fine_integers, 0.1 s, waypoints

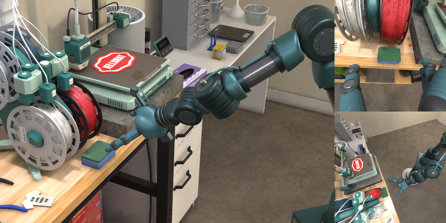R 609 -294 132, 54 -62 -58, -68 -72 13, 126, tips 0 -76 144, 35 103 129, 12 74 147, -12 74 147, -35 103 129. Camera 922 979 960, -28 -82 -50, -95 31 2
60855,-29448,13194,23047,-8331,11088,12610,0,-7606,14446,3454,10283,12902,1151,7365,14673,-1151,7365,14673,-3455,10283,12902

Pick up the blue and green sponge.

62623,-31957,11272,23093,-8544,10491,12610,0,-7570,14461,3455,10278,12911,1152,7360,14675,-1151,7360,14675,-3455,10278,12911
